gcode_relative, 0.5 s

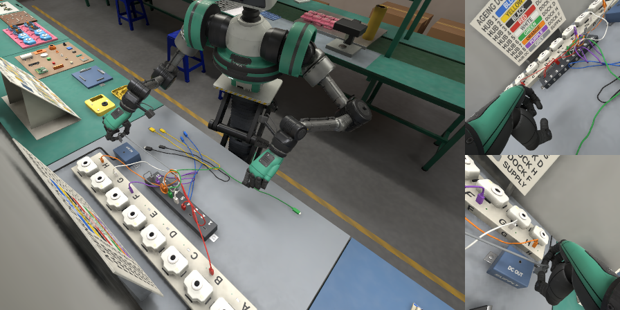R 517 -312 87, 2 -20 -98, 94 -34 9, 1, tips 17 34 107, 19 55 110, 7 45 63, -10 43 55, -22 42 51. L 487 251 127, 0 1 -100, -92 40 0, 10, tips 17 -29 106, 17 -65 108, 7 -43 74, -10 -41 65, -22 -39 59. Base. Camera 971 359 796, -62 -25 -74, -44 90 6

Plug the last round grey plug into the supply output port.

T1 G91 G1 X0.4 Y-1.2 Z-0.7 A0.0 B0.0 C0.0 S0.0
T2 G91 G1 X0.0 Y0.0 Z0.0 A0.0 B0.0 C0.0 S10.6
